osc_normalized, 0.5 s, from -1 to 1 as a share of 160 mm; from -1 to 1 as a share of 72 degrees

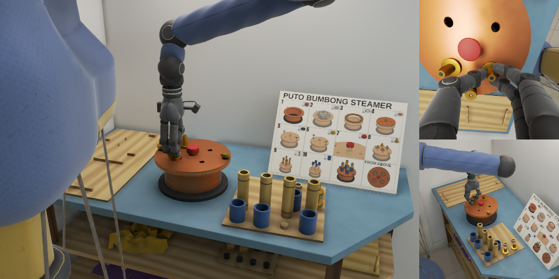R 556 -225 141, -1 -1 -100, -99 16 1, 6, tips 0 -15 176, 15 16 178, -15 10 177. Base. Camera -616 -450 696, 91 9 -40, 10 -100 0

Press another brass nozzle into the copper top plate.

[0.001, 0.002, 0.091, 0.000, 0.000, 0.000, 0.77, 0.000, -0.177, 0.065, 0.000, 0.154, 0.040, 0.000, 0.139, 0.039, 0.000, 0.000, 0.000]
